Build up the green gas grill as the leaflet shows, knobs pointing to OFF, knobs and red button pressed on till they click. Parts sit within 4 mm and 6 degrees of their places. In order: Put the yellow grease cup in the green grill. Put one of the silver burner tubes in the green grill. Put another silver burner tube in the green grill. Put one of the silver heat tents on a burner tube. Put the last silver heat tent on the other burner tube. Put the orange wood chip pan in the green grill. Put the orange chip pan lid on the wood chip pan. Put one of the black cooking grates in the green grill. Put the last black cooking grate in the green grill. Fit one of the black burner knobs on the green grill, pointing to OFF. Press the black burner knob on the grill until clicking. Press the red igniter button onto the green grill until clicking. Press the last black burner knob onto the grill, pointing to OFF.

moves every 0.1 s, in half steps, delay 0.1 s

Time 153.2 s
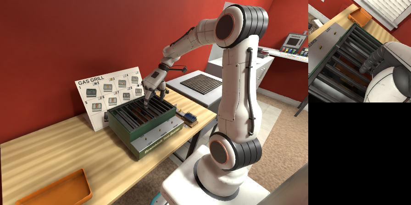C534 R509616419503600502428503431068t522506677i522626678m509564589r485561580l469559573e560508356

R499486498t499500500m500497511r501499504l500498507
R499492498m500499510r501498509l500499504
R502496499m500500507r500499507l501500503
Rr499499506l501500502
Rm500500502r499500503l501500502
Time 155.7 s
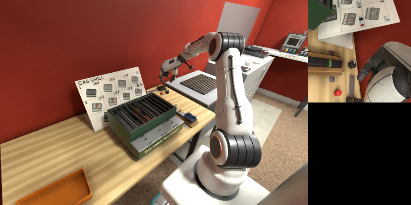C534 R533617500500595532400502493027t521532677i522600678m509562606r486557594l470555584e570528387

R526548578515520504500
R520558561512516503500
R513562540510512502500
R506554522
R503538507
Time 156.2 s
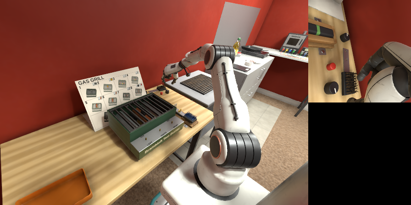C534 R540631520503592540400499510027t521532677i522600678m509562606r486557594l470555584e572540397

R502518499
hold
R498498496
hold
hold
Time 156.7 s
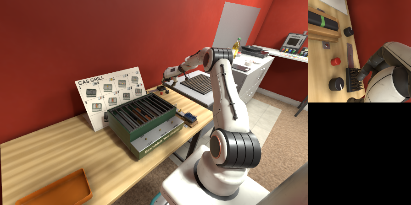C534 R540637521503591542401499510027t521532677i522600678m509562606r486557594l470555584e572542398

hold
R499496498
R498496496
R498496496
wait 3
R498512487500506500500
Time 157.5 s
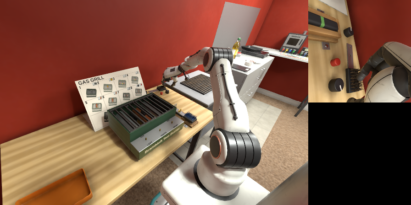C534 R540637521503591542401499510027t521532677i522600678m509562606r486557594l470555584e572542398

R496526478500508500500
R495530476500508500500
R498528481502506499500
R498526487
R498526492
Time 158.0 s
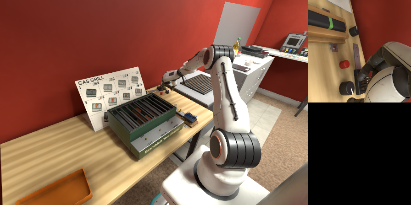C534 R539644517506591542401499516027t521532677i522600678m509562606r486557594l470555584e571539396

R500524496
R500520496
R499510498
hold
hold
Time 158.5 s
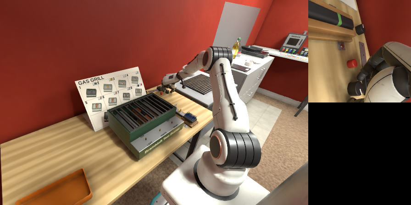C534 R539650516506591542401499516027t521532677i522600678m509562606r486557594l470555584e571541397

Rt500504500i500498500
Rt500506500i500496500
hold
Rt500505500i500496500
Rt500504500i500496500
Rt500504500i500496500
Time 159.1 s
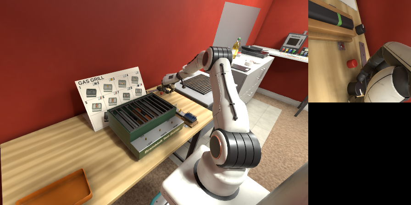C534 R539650516506591542401499516019t521538677i522597678m509562606r486557594l470555584e571541397

Rt500505500i500496500
Ri500495500
Rt500504499i500496499m500500499
Rt501510497i501489497m500500496r500501497l501501497
Rt502517495i502483495m500499495r500500496l501501496
Rt502518495i502483495m500500495r500500496
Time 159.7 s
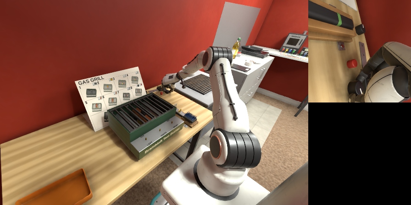C534 R539650516506591542401499516013t521542677i522592678m509562603r486557592l470556582e571541397

Rt502519495i503482495m500500495r500500496l501501497
Rm500500495r500500496l501501497
Rm500500496r500501496l500501497
Rm500500496r500501496l500500497
Rm500500496r500501496l500501497
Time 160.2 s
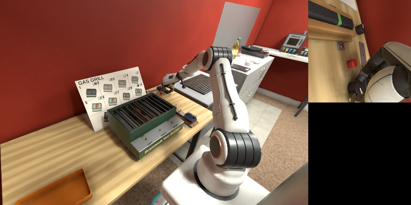C534 R539649516506591542401499516012t521543677i522592678m509562595r486558585l470558577e571541397

Rm500500496r499501496l500501497
hold
R500494496m500502498r499502498l500501498
R501476493
R501454484500496500500
